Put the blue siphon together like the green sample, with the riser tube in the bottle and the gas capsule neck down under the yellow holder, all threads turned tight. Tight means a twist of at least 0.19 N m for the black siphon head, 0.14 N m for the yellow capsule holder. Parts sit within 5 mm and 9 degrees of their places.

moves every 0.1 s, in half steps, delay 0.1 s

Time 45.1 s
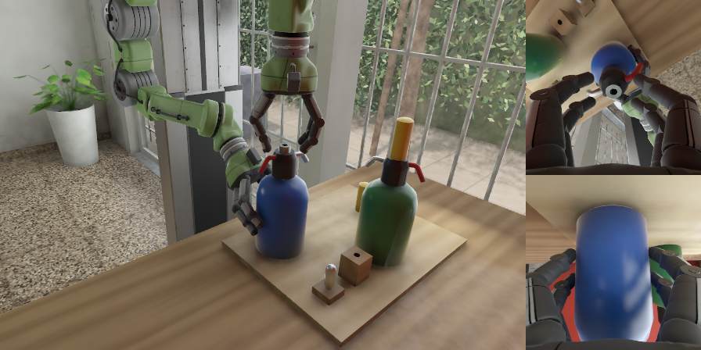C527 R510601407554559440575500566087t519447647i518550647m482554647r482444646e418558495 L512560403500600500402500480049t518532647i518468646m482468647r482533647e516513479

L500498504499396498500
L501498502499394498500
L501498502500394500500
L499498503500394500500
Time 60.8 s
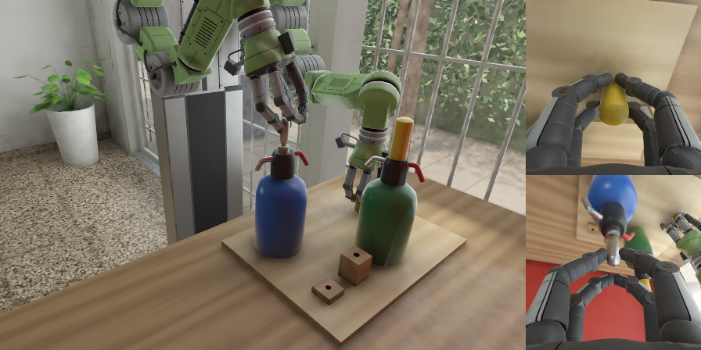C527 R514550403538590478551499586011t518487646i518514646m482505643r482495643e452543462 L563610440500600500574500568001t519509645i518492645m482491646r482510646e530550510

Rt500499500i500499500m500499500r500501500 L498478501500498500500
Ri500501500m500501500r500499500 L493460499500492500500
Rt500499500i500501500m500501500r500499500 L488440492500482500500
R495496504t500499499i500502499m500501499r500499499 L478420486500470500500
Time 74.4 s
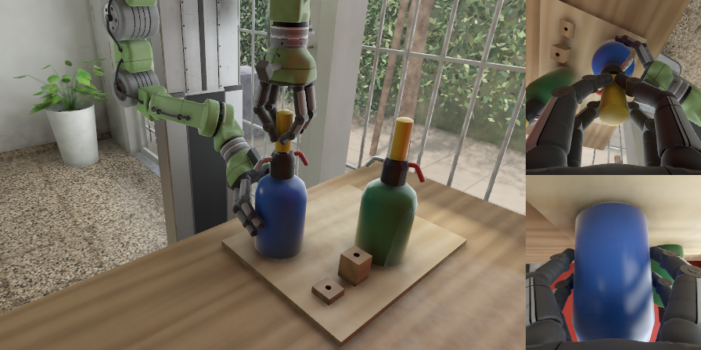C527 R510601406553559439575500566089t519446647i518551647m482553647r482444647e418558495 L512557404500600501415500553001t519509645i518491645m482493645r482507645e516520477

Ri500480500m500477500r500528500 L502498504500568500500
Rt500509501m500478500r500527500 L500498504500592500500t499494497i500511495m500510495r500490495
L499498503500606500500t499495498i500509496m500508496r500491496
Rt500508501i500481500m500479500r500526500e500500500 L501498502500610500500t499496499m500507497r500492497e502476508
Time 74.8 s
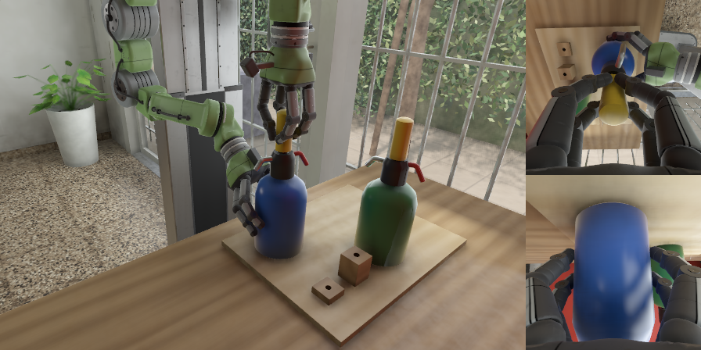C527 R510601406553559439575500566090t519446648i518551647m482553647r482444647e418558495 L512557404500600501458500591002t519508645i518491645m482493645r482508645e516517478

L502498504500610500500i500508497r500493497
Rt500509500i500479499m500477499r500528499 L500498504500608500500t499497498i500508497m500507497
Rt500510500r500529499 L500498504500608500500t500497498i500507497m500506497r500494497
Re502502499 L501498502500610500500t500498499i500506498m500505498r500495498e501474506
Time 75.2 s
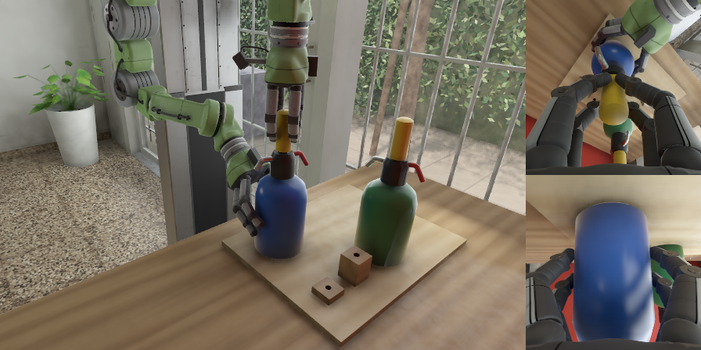C527 R510601406553559439575500566090t519446648i518551647m482553647r482444647e418558495 L512557404500600500539500592003t519509645i518490646m482492645r482508645e516512479

Rr500528499 L501498502500610500500
Rt500509501i500480500 L500498504500610500500t499496499i500508497m500507497r500492497
Rm500478500r500527500 L500498504500610500500t499496498i500509496e501490502
Rt500508501 L502500504500608500500i500508496r500493497e501498497
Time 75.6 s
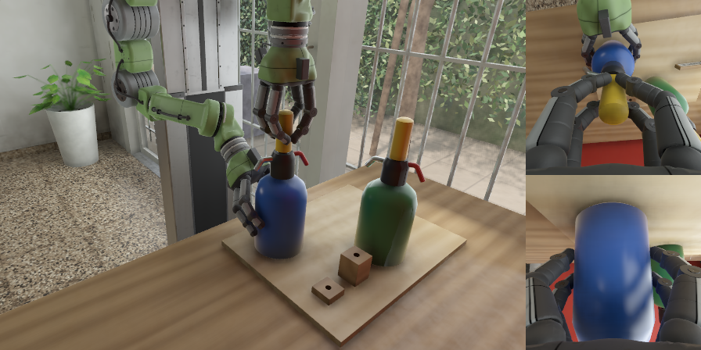C527 R510601406553559439575500566090t519446647i518551647m482553647r482444647e418559495 L512557404500600500595500533003t519509646i518490646m482492645r482508646e516508480

L501498502500608500500i500507497m500506497r500494497e501502497
L501498502500610500500t500497499m500505498
Rt500510500i500478499m500476499r500529499e500500500 L500498504500608500500i500507497m500507497r500493497e500500500
L500498504500608500500t500496499i500509497m500508497r500492497e499504498
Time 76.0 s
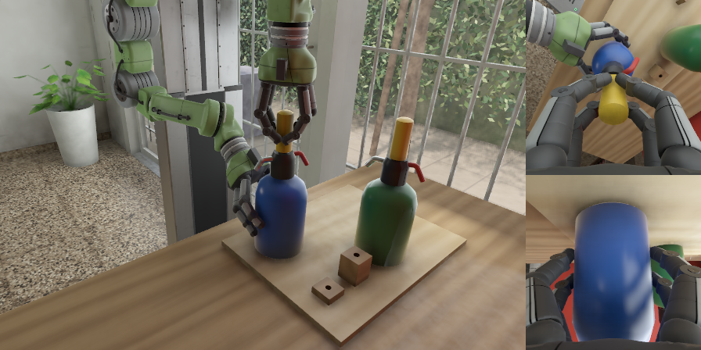C527 R510601406553559439575500566090t519446648i518551647m482554647r482444647e418559495 L512557404500600500588500452003t519509645i518490646m482492645r482508645e516508480

L502498504500610500500t499495498
L502498504500610500500m500507497e500496500
Rm500477499r500528499e500504500 L502498504500608500500t499496498i500507497m500506497r500493497e499506498
Rt500509500i500479499 L502498504500610500500t500497499i500505498m500504498r500494498
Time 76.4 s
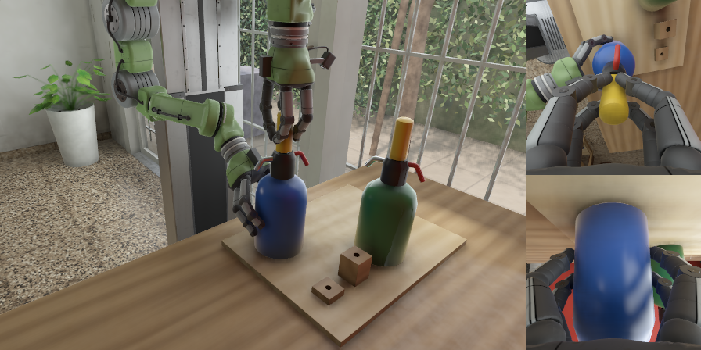C527 R510601406553559439575500566089t519446647i518551647m482554647r482445647e418559495 L512557404500600500524500403003t519509646i518491646m482493645r482508646e516508480

Ri500480500r500527500e500498500 L501498502500610500500t500498499r500495498e500500500
L501498502500610500500i500504498m500503499e500504500
Rt500508501m500479500r500526500 L500498504500610500500t499498499r500496498e501500502
Ri500481500 L500498504500610500500i500504498e501498502
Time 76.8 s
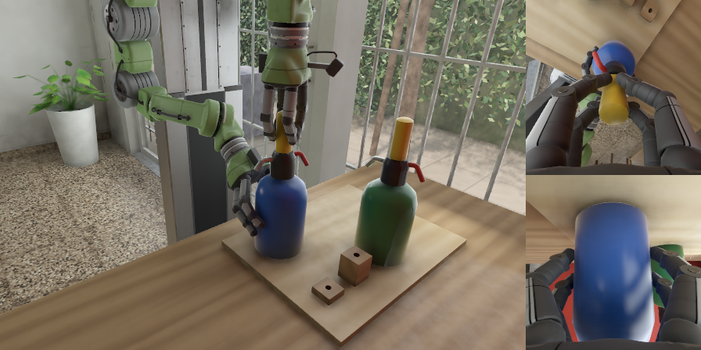C527 R510601406553559439575500566089t519446647i518551647m482553647r482444647e419559495 L512557404500600500444500417004t519510646i518490646m482492645r482509646e516508480

L502498504500608500500r500495498e501500502
L501498502500608500500i500505498m500504498r500494498e501500502
Rt500509500i500480499m500478499r500528499 L499498503500610500500t500496498i500506497m500505497r500493497e503500501
Ri500479499m500477499r500529499 L500498504500610500500
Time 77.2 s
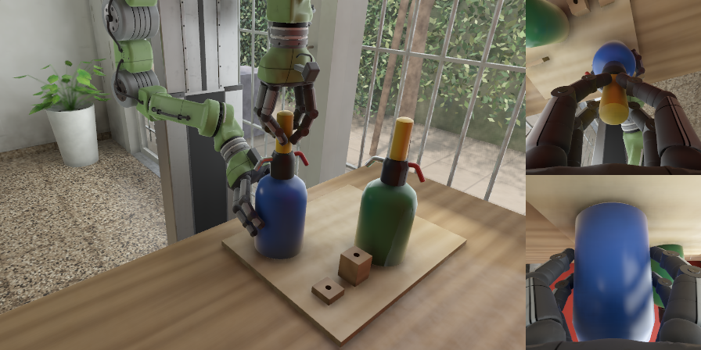C527 R510601406553559439575500566090t519446648i518551647m482553647r482444647e419559495 L512557404501600500401501485004t519510646i518490646m482492645r482509646e516508480

L500498504500600500500e500496500
Ri500479500r500528500e500504500 L501498502500582500500t499496499i500508497m500507498r500492497e501504497
Ri500480500m500478500 L501498502500554500500t499495498i500510496m500509497r500490496
Ri500481500m500479500r500527500 L502498504500524500500t499494497i500511495m500510495r500489495
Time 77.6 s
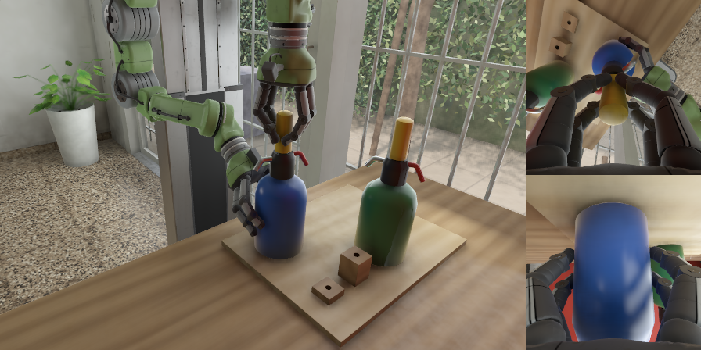C527 R510601406553559439575500566089t519446647i518551647m482553647r482444647e418559495 L512557404500600500414500551003t519509645i518490645m482493645r482508645e516508480

Rt500508501 Lt499495498i500510496m500509496r500490496
Li500508497m500507497r500492497
Lt499496499m500506497
Rt500509500i500480499m500478499r500528499 Lt499498499i500506498m500504498r500494498
Ri500479499m500477499r500529499 L499496503t500503500i500499499m500497499r500502499
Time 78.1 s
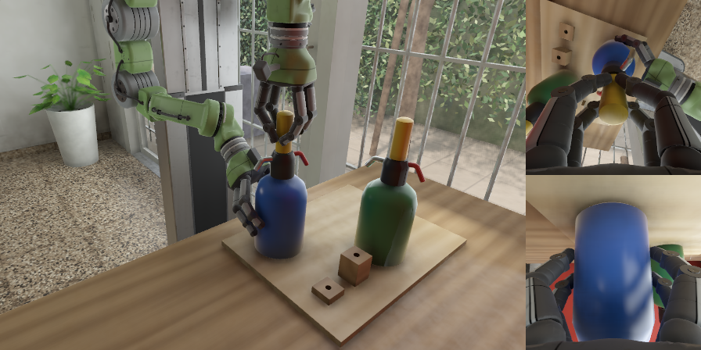C527 R510601406553559439575500566090t519446647i518551647m482553647r482444647e418559495 L512557404500600500417500556003t519509646i518490646m482493645r482508646e516507480

Rt500510500 L499494503500498500500t500510501i500492501m500489501r500510501
Rr500528499 L501494502500494500500t500511501i500489501m500487501r500512501
Rt500509501i500480500m500478500 L502494504500478500500t499510501i500489501m500487502r500512501
Rr500527500 L500498504500454500500t499504500m500493500r500506500
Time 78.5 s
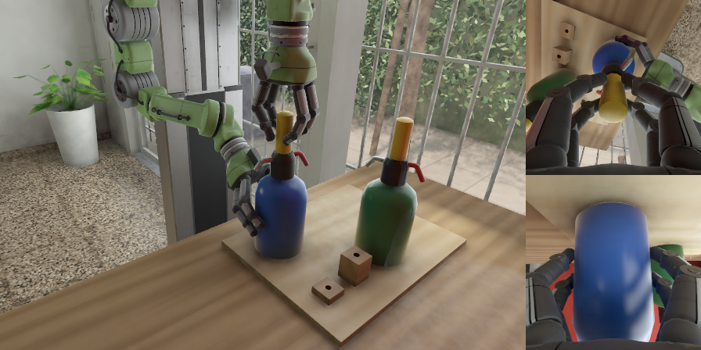C527 R510601406553559439575500566089t519446647i518551647m482553647r482444647e418559495 L512556404501600500413500549023t519520647i518481647m482481646r482519647e516507480

Rt499508501i500481500m500479500 L499498503500432500500t500501500i500498500m500498500
L501498502500412500500
Rt500509500i500480499m500478499r500528499 L501498502498400501500
Ri500479500r500529499 L500500504498398501500
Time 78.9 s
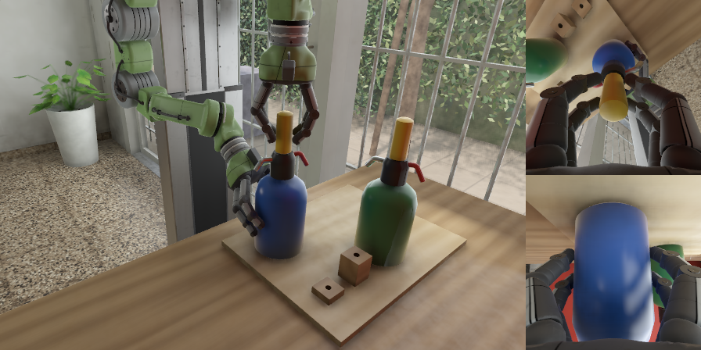C527 R510601406553559439575500566090t518446647i518551647m482553647r482444647e419559495 L512556404500600500401500488027t519521647i518479647m482479646r482521646e516511479

Rt500510501m500477500 L500500504500396500500
Rr500528499 L501500502500396500500
Rt500509501i500480500m500478500 L501500502500396500500
L499500503500396500500e501506497
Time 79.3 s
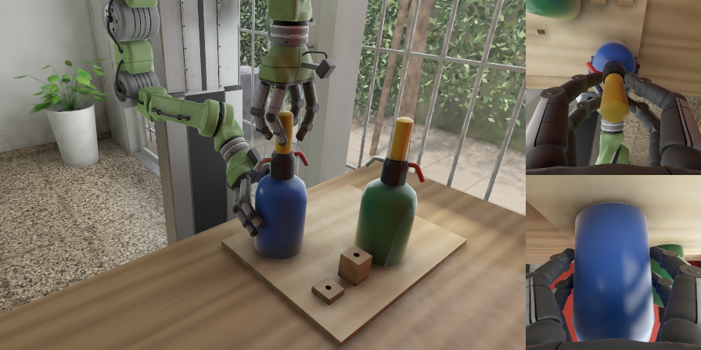C527 R510601406553559440575500566089t519446648i518551647m482553647r482444647e419559495 L512556404500600500439500421027t519521647i518479647m482479646r482521646e516516478

Rt500510500i500478499m500476499r500530499 L499498503500396500500
L502498504500398500500e499500498
Rt500511500 L502500504500396500500e499498498
L499500503500396500500e499500498
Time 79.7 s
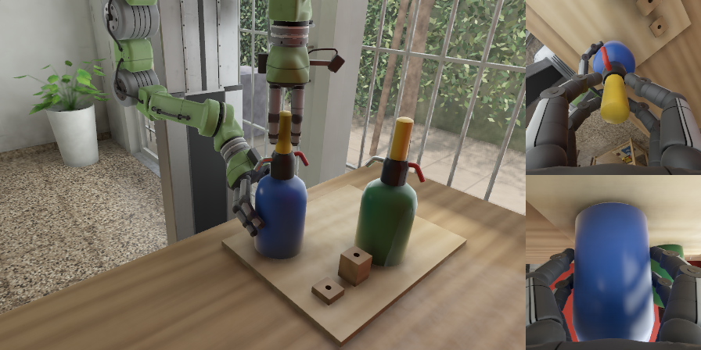C527 R510601406553559440575500566089t519446647i518551647m482553647r482444647e419558495 L512556404500600500514500401027t519521647i518479647m482479646r482521646e516516478

Rt500510500r500529499 L499500503500396500500e498500496
Ri500479499m500477499 L501498502500396500500e499498498
L501498502500396500500e499500498
Rt499509501i500480500m500478500r500528500 L501498502499396498500e499502498
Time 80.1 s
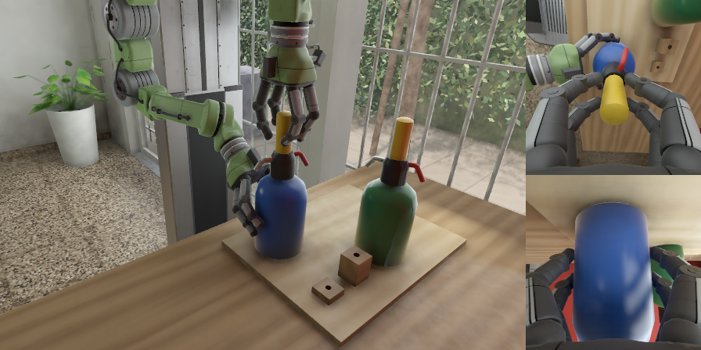C527 R510601406553559440575500566089t519446647i518551647m482553647r482444647e419558495 L512557404500600500580500440027t519521647i518479647m482479646r482521646e516516478

L499498503499396498500e499500498
Rt500508501i500481500m500479500r500527500 L500500504500396500500e500498500
L500500504500396500500e502500499
Rt500510501i500479500m500477500r500529499 L501500502498396501500e501502497
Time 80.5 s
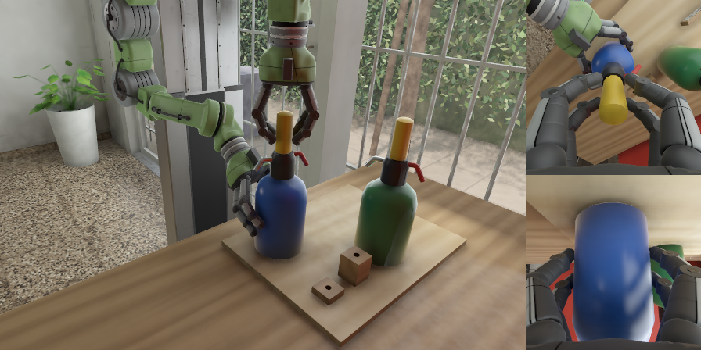C527 R510601406553559439575500566090t519445647i518551647m482553647r482444647e419558495 L512557404501600501599499515027t519521647i518479647m482479646r482521646e516516478

Ri500478499m500477499r500530498 L501498502498396501500e501500497
Rm500476499 L502498504500396500500e499498498
Rt500511500 L499500503500396500500e499498498
Rr501530499 L499500503498396501500e499502498
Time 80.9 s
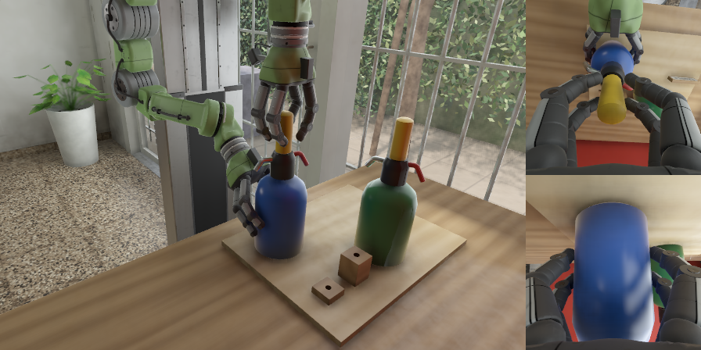C527 R510601406553559440575500566089t519446648i518551647m482553647r482444647e419558495 L512557404500600501558499581027t519521647i518479647m482479646r482521646e516516478

L502498504498398501500e500502500
L502498504500396500500e502500499
L501498502500396500500
Rt499509500i501479499m501477499r501529499 L499500503500396500500e500510496
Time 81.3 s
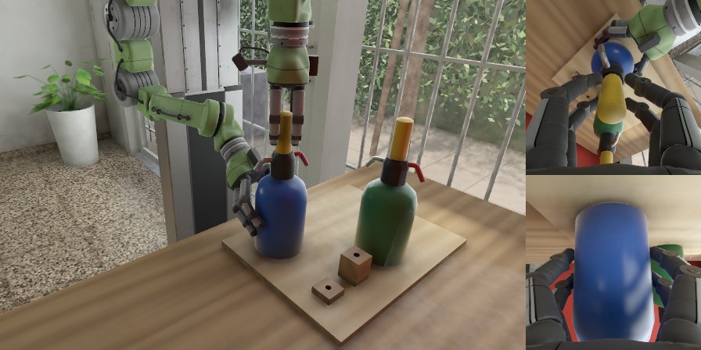C527 R510601406553559440575500566089t519446647i518551647m482553647r482444647e419558495 L512557404500600500484500599027t519521647i518479647m482479646r482521646e516517478

L502500504500398500500
L500500504500402500500
Rt500509501i501480500m501478500r501528500 L501500502499418498500t500495500i500506500m500505500r500495500
L501498502499444498500t500490500i500511500m500510500r500490500
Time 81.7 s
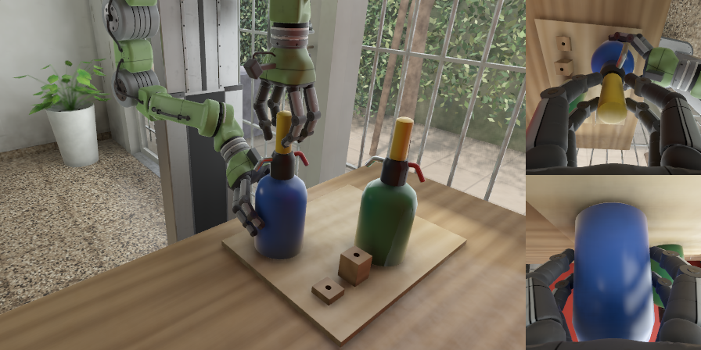C527 R510601406553559440575500566089t518446647i518551647m482553647r482444647e419558495 L512557404500600501423500563025t519520647i518480647m482479646r482520646e516520477

Ri501481500m501479500r501527500 L499498503498470501500t500497499i500504499m500504499r500496499
L499498503498488501500t500493497i500511496m500510496r500490496
Rt500510500i501479499m501477499r501530499 Lt500497500i500504500m500503500r500498500
Ri501478499m501476499 Lt500498501i500498501
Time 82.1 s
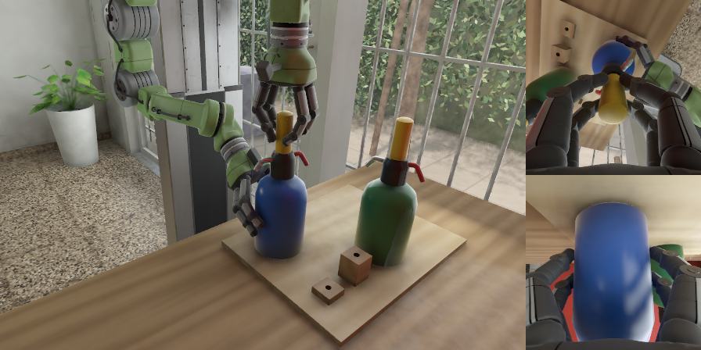C527 R510601406553559440575500566089t518446647i518551647m482553647r482444647e419558495 L512557404500600500414500551008t519512645i518488645m482489644r482511644e516521476

Lt500504501r500500502
Lt499500500i500503499
Rm501477499r501529499 Lt500494498i500511496m500507497r500493497
Ri501479500m501478499r501528499 L502500504500518500500t500492498i500513496m500509497r500492497
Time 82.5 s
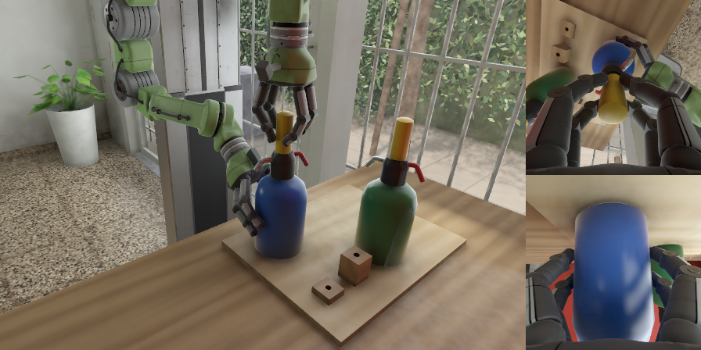C527 R510601406553559440575500566089t519446647i518551647m482553647r482444647e419558495 L512557404500600500414500552009t518512646i518488646m482489646r482511646e516521476

L502500504500548500500i500509497m500507497r500494497
L500498504500576500500t500495498i500510496m500506497r500494497
Re502502499 L500498504500596500500t500494497i500511495m500507496r500492496e501476506
L501498502500606500500t500493497i500513495m500509496r500491496
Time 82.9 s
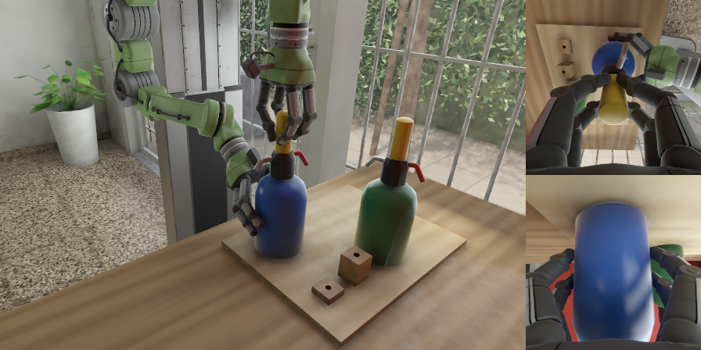C527 R510601406553559439575500566089t519446647i518551647m482553647r482444647e418559495 L512557404500600500452500588004t519510645i518490646m482492644r482508644e516518478

Rt500509501i501480500 L501498502500610500500t499492496i500515493m500511495r500489495
L502498504500610500500t499490496i500517492m500512494r500487494
L500498504500608500500i500517492m500513494r500486494
L499498503500608500500
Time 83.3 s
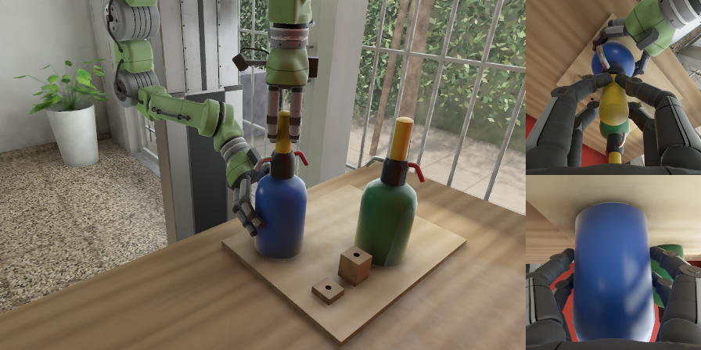C527 R510601406553559439575500566090t519446647i518551647m482553647r482444647e418559495 L512557404500600500533500594002t519508645i518491645m482493644r482507644e516514479

Ri501479499m501477499r501529499e502502499 L499498503500608500500m500512494r500488494e500472504
Rt499510500i501478499m501477499r501529499 L502498504500610500500t500492496i500515493m500511495r500489495
Ri501478499m501477499r501529499 L502498504500610500500t500493496m500510495r500490495
Ri501478499m501477499r501529499 L502498504500610500500i500513494m500509496
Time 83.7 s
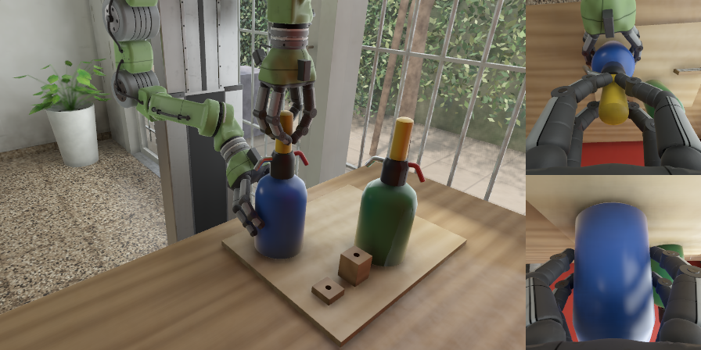C527 R510601406553559439575500566089t518446647i518551647m482553647r482445647e418559495 L512557404500600500592500539002t519508645i518491645m482493644r482507644e516509480

Rm501477499 L500498504500608500500t499494497r500491496e501492502
Ri501479499m501477499r501528499 L499498503500608500500t499493497i500514494r500490495e500498500
Rt500509500r501528499 L501498502500610500500t499492497i500515493m500511495r500489495e500500500
L502498504500610500500t499491496r500488494e500502500
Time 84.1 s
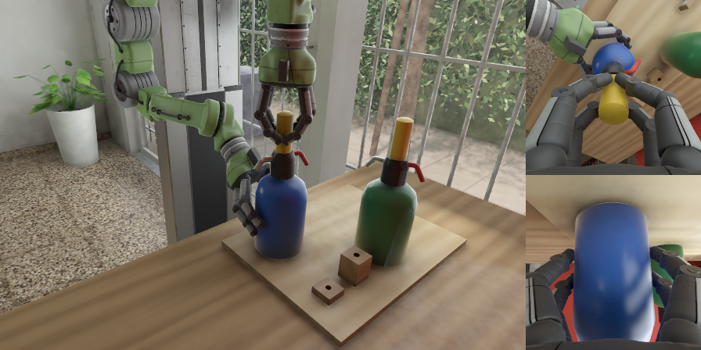C527 R510601406553559439575500566089t518446647i518551647m482553647r482445647e418559495 L512557404500600500591500458002t519509645i518491645m482493644r482508644e516508480

Rt500509501i501480500m501478500r501527500 L502498504500608500500e501500502
L500498504500610500500t500492496r500489495e501500502
L500498504500610500500i500514493m500510495r500490495e501500502
L501498502500608500500t499493497i500513494m500509496e501500502
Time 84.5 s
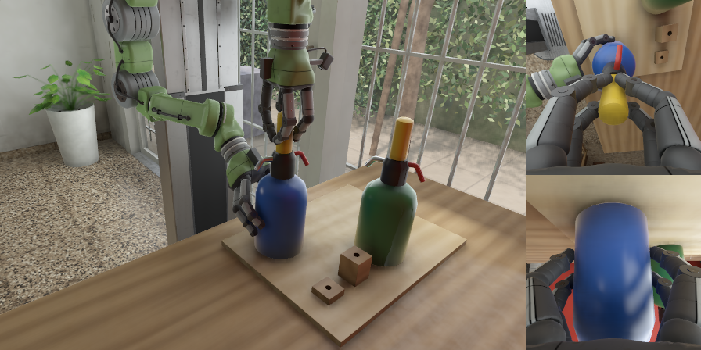C527 R510601406553559439575500566090t518446647i518551647m482554647r482445647e418559495 L512557404500600501530501405002t519509645i518491645m482494644r482508644e516508480

Rt500510500i501478499m501476499r501529499 L501498502500610500500t499493497e500500500
Ri500477499r500530499 L502498504500610500500e501502502
Rm500475499 L502498504500610500500t499492497i500514494m500510496e501500502
R501500502 L501498502500610500500e501500502
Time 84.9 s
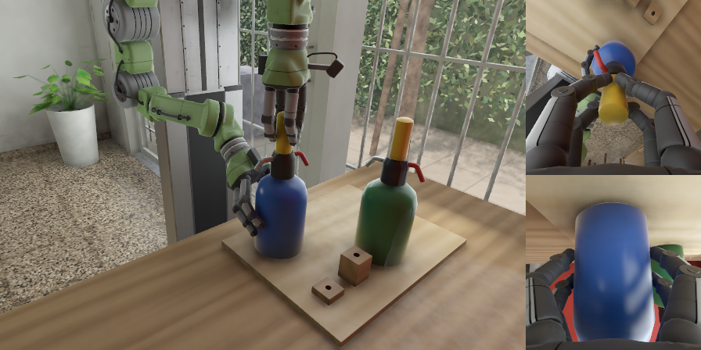C527 R510601406553559439575500566089t518446647i518551647m482554647r482445647e418559495 L512558404500600501449501414002t519509645i518491645m482494644r482508644e516508480

Rm500476499r500529499 L499498503500608500500e501500502
Ri500478499 L500498504500602500500e501500502
L502498504500588500500t499493497i500512495m500508496r500491496e503502501
Ri500479499m500477499r500528499e500500500 L501498502501562502500t499494497i500511495m500507497r500492497e501508497
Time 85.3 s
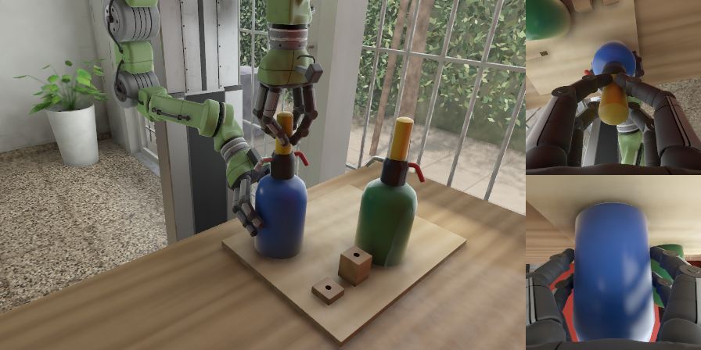C527 R510601406553559439575500566089t518446647i518551647m482553647r482444647e419559495 L512558404501600500404501472002t519509645i518491645m482494644r482508644e516508480

L499498503501528502500t499496498i500509497m500504498r500494498
L500498504500506500500t499497499i500507498m500502499r500496499
Rt500509501i500480500m500479500 Li500506498
Lr500496499
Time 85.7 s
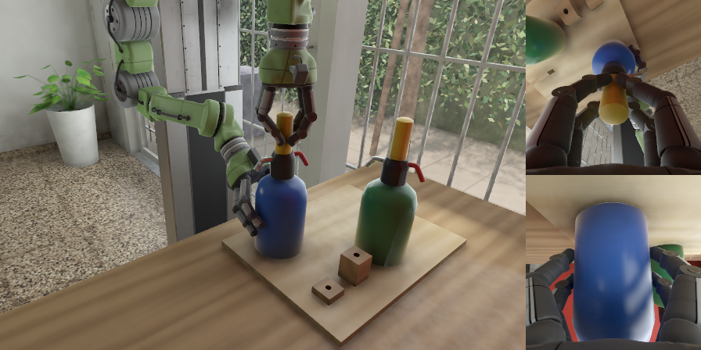C527 R510601406553559439575500566089t518446647i518551647m482553647r482444647e418559495 L512557404500600500401500485004t519510646i518490646m482493645r482509645e516509480

Rt500508501r500527500 L501498502t500498499i500505498m500501499r500497499
L501496502t500503500i500499499m500495500r500503500
Rt500510500i500479499m500477499r500529499 Lt500509500i500491500m500489501r500510501
Ri500478499m500476499r500530499 L500496504500498500500t499510501i500489501m500487502r500512502
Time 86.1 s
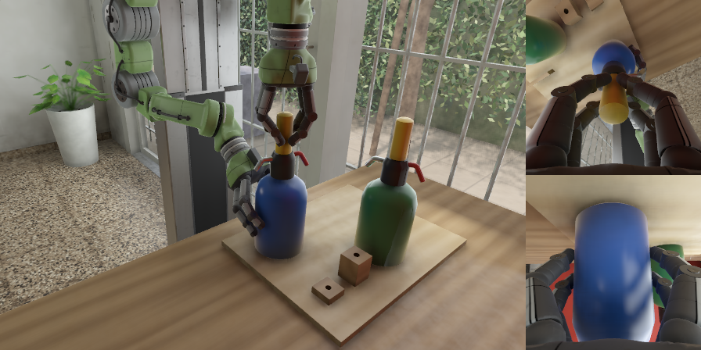C527 R510601406553559439575500566090t519446647i518551647m482553647r482444647e419559495 L512557404500600501401500484009t519513646i518488646m482489645r482511645e516509480

L500496504500486500500t499510501i500489501r500511502
L501496502500466500500t500504501r500505501
Rm500477499r500529499 L501498502498442501500i500498500r500502500
Ri501479499 L501498502498422501500
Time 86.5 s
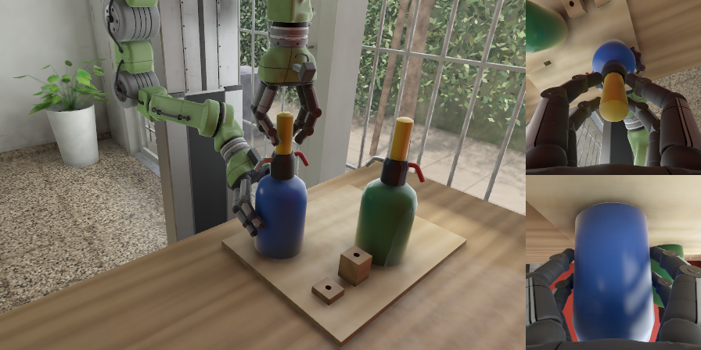C527 R510601406553559440575500566089t519446647i518551647m482553647r482444647e419559495 L512557404500600500408500460027t519521647i518478647m482479647r482521647e516510480

Rt500509501m501478500r501528500 L502502504500410500500
Ri501480500 L501500502500406500500
L499500503500404500500
L499500503500404500500
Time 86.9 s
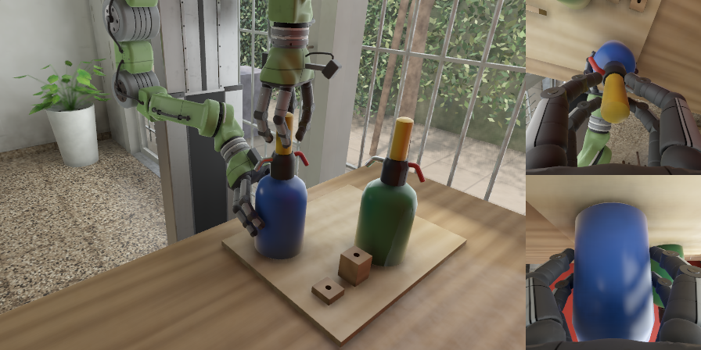C527 R510601406553559440575500566089t519446647i518551647m482553647r482444647e419559495 L512557404500600500457500410027t519521647i518479647m482479647r482521647e516515479

Rt499510500i501479499m501477499r501530498 L501500502500408500500e500508496
Ri501478499 L501500502500412500500
L499500503500428500500t500494500i500505500m500505500r500494500
Rr501529499e498500501 L499500503500450500500e500498500
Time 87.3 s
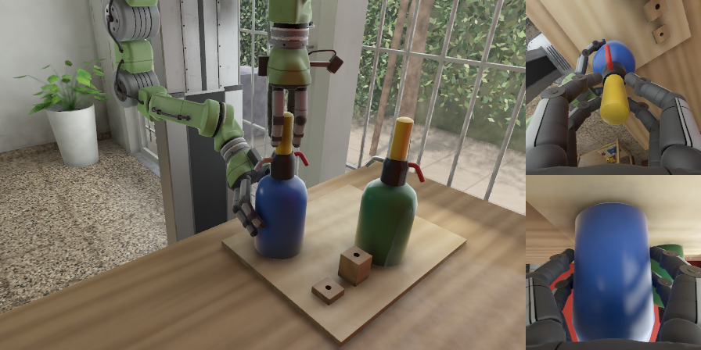C527 R510601406553559440575500566089t518446647i518551647m482553647r482444647e419559495 L512557404500600500520500402025t519520647i518479647m482480647r482521647e516517478

Ri501479499 L501498502500472500500t500494500i500505500m500505500r500494500
Rt500509501i501480500m501478500r501528500 L502498504t500494500i500506500m500506500r500494500
L502498504500498500500t500495500i500505500m500505500r500494500
Li500505500m500506500
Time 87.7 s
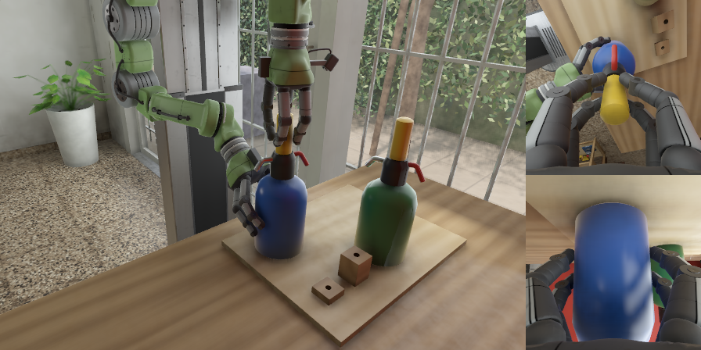C527 R510601406553559440575500566089t518446647i518551647m482553647r482444647e419559495 L512557404500600500532500405010t519512647i518486647m482486647r482514647e516516478

Lt500497498i500504498m500504498r500494497
Rt500510500i500479499m500477499r500530499 L499500503t500493497i500509496m500509496r500489495
Ri500478499 Lt500496497i500505497m500505497r500492496
Rm500476499 Lt500496498i500505498m500506497r500493497
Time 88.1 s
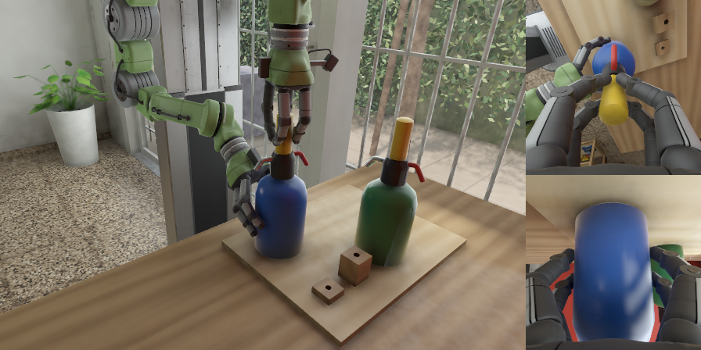C527 R510601406553559440575500566089t518446647i518551647m482553647r482444647e419559495 L512558404500600500532500405003t519509646i518491645m482490646r482511646e516516478

Lt499495497i500506497m500508496r500491496
Ri500479500m500477499r500529499 L502498504500502500500t499492497i500509496m500511495r500488495
Rm500478499r500528499 L502496504500506500500t499491496i500510495m500512495r500486494
L499496503500530500500t500491496i500511495m500513494r500486493
L499496503500572500500
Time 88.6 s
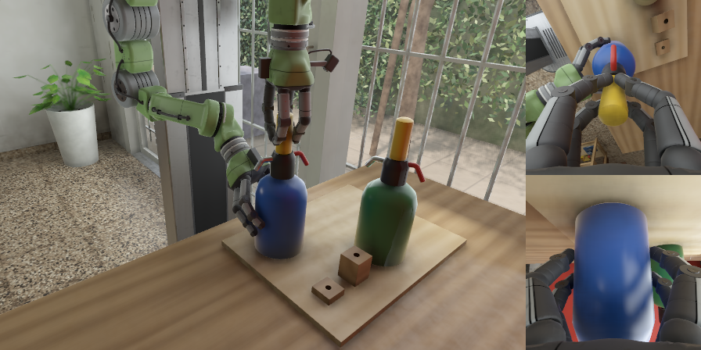C527 R510601406553559439575500566089t518446647i518551647m482553647r482444647e418559495 L512558404500600500527500404000t519508645i518492644m482491645r482509645e516516478

L500496504500592500500i500510496m500512495r500487494
Rt500508501i500480500m500479500 L502496504498586501500
L501496502498572501500t499491496i500512495m500513494r500485494
L499496503500562500500t499494498i500509497m500508497r500489496
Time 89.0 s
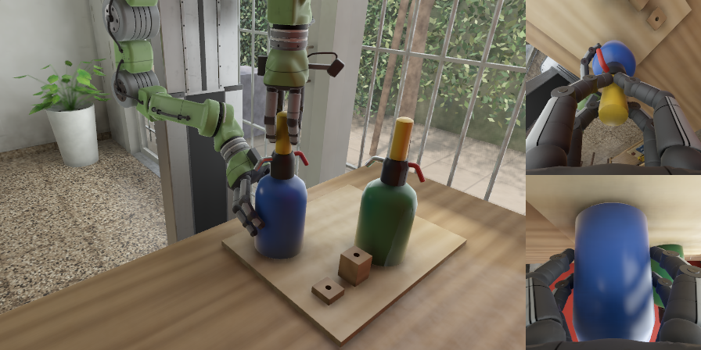C527 R510601406553559439575500566090t518446647i518551647m482553647r482444647e418559495 L512558404500600500465500406000t520507645i518492644m482493644r482509645e516513479

Rt500509500m500478499 L500496504500552500500i500509496m500508496
Rt500510500i500478499m500477499r500529499 L502496504500542500500r500488495
L501496502500536500500t498496498i500509496m500505497r500489495
L499496503500528500500i500508497m500504498r500490496
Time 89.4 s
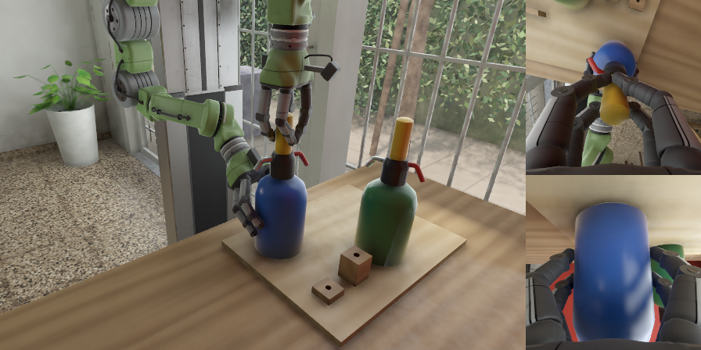C527 R510601406553559439575500566089t519446647i518551647m482553647r482444647e419559494 L512558404500600501434501425000t520504645i518491645m482496644r482509646e516511480

L500496504500522500500t498500500i500506498m500501500r500493498
Rt500509501i500479500r500528500 L500496504500518500500t498501501i500504499m500498501r500495499
Rm500478500 L499496503498512501500t498502501i500503499m500497501r500496499
Lt498503501i500503500m500496501r500497499
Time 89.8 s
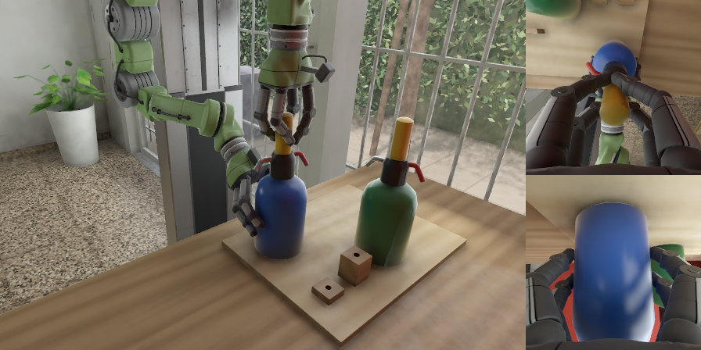C527 R510601406553559439576500565089t519446647i518551647m482553647r482444647e418559494 L512558404500600500423501436000t520504645i518490645m482497644r482509646e516510480

L502496504500502500500i500502500m500496502r500498499
Rt499510500i501478499m501477499r501530498 Lt498504501m500495502
Rt499511501m501476499r501531499 Lt498502501i500502500r500498500
Ri501477499 Li500501500
Rr501530499 Lm500494502r500498500
L499496503
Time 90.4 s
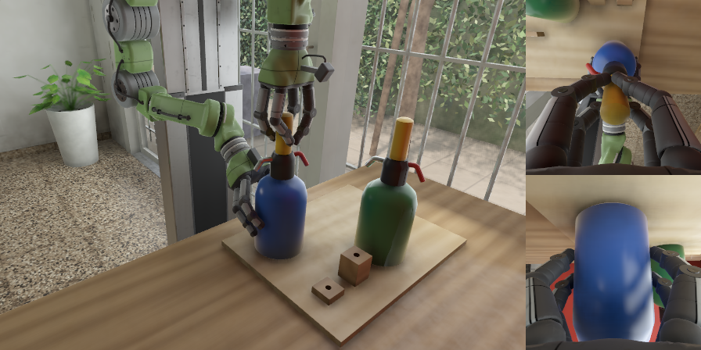C527 R510601406553559439576500565089t518446648i518551647m482553647r482444647e418559494 L512557404500600500423500437000t520504645i518489646m482496645r482510647e516510480

Rt500510500 Lt498503501i500501500
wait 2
L502496504500508500500
Ri501478499m501477499r501529499 L502496504500514500500
L499496503500514500500r500499499
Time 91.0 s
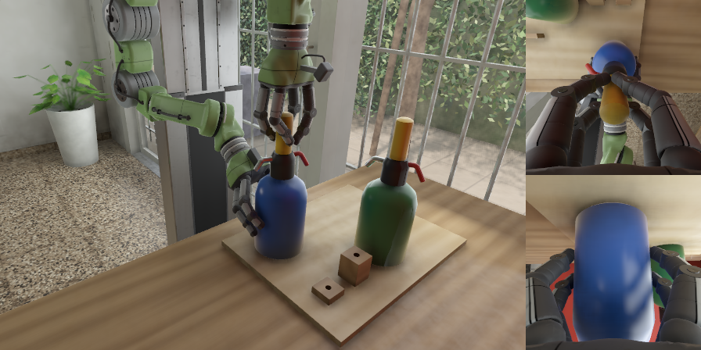C527 R510601406553559439576500565089t518446647i518551647m482553647r482444647e418559494 L512557404500600500420500440000t520505645i518489647m482496645r482510647e516510480

L499496503500514500500
Rt500509500i501479499m501478499r501528499 Lt498505502
hold
hold
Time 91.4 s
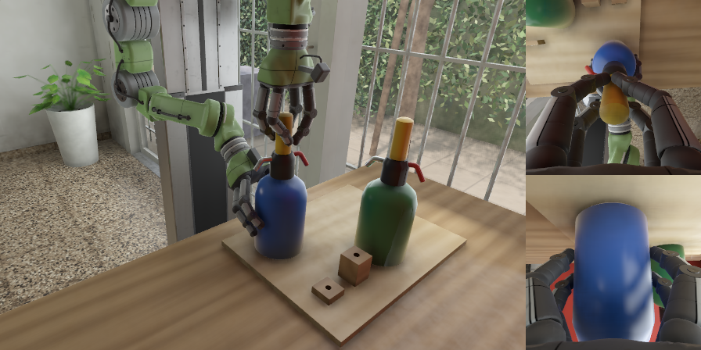C527 R510601406553559439576500565089t519446647i518551647m482553647r482444647e418559494 L512557404500600500417500445000t520505645i518489647m482496645r482511647e516509480

Ri501480500 L502496504500494500500
L500496504500488500500
Rt499508501i501481500m501479500r501527500 L499496503500492500500t498502501r500498500
hold
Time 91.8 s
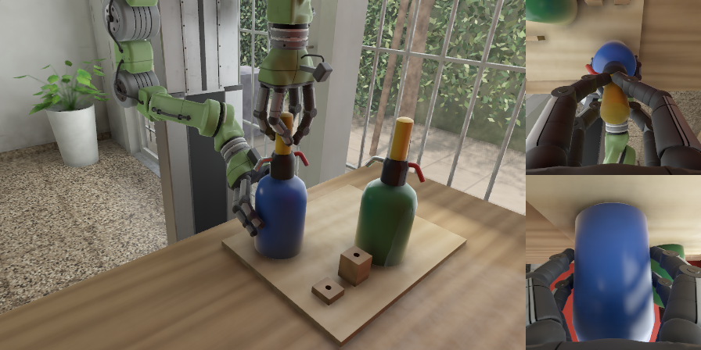C527 R510601406553559439576500566089t519446647i518551647m482553647r482444647e418559494 L512557404500600500420501440000t520505646i518489647m482495645r482510646e516509480

hold
Rt500509500i501480499m501478499r501528499
Rt500510501i501478499m501477499r501530499
L502496504498508501500
L502496504498518501500
Rr501529499 L500496504500534500500
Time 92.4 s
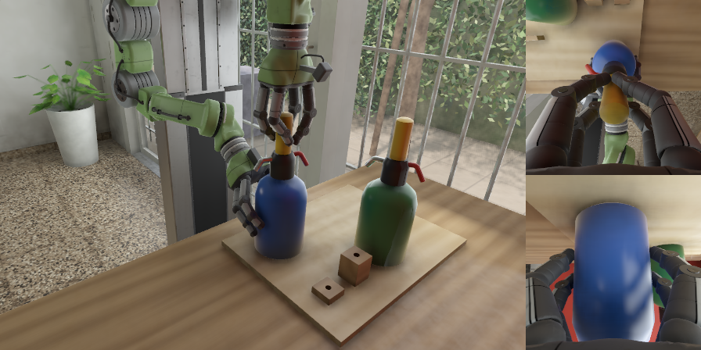C527 R510601406553559439576500566089t518446647i518551647m482553647r482444647e418559494 L512557404500600500418500443000t520505645i518489647m482495645r482510647e516509480

L499496503500548500500t498505501r500499499
L501496502500548500500e500494500
L501496502500542500500
L499496503500532500500t498503502m500495502r500496499
